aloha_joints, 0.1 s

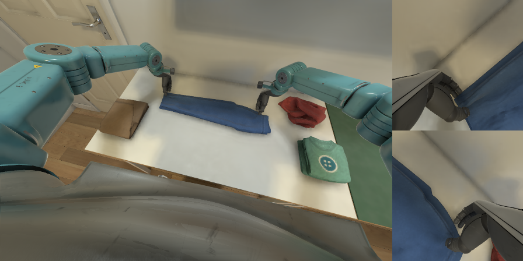R joints 84 25 -102 56 82 -60 39, 585 -213 40, -43 2 -90, 90 -4 -43, 37, tips 15 21 124, 21 73 125, 4 73 125. L joints 84 31 -103 56 81 -53 35, 607 276 43, -33 -2 -94, -94 -7 33, 36, tips 15 -21 125, 21 -72 126, 4 -73 125. Torso joints 314. Base. Head 12 62. Camera 129 13 570, 46 10 -88, 21 -98 0
[1.468, 0.548, -1.795, 0.976, 1.412, -0.922, 0.612, 0.38, 0.015, -0.021, 0.125, 0.021, -0.072, 0.126, 0.004, -0.073, 0.125, 1.460, 0.437, -1.780, 0.981, 1.424, -1.039, 0.677, 0.38, 0.015, 0.021, 0.124, 0.021, 0.073, 0.125, 0.004, 0.073, 0.125, 0.314, 0.000, 0.000, 0.000, 0.210, 1.082]

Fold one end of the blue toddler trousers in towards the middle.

[1.470, 0.555, -1.800, 0.993, 1.391, -0.908, 0.633, 0.38, 0.015, -0.021, 0.125, 0.021, -0.073, 0.125, 0.004, -0.073, 0.125, 1.482, 0.442, -1.823, 0.996, 1.445, -1.005, 0.691, 0.38, 0.015, 0.021, 0.124, 0.021, 0.073, 0.125, 0.004, 0.074, 0.125, 0.313, 0.000, 0.000, 0.000, 0.210, 1.082]
